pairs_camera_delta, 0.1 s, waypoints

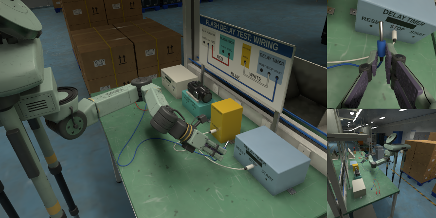R 195 155 888, 79 49 38, 36 13 -92, 13. Base. Camera 720, -7 -84 -53

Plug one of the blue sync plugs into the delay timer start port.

position x=+11 y=+13 z=-26 rotation rx=+5.1 ry=-0.2 rz=-0.8 grip=-13 | base forward=+0 left=+0 turn_left=+0.0
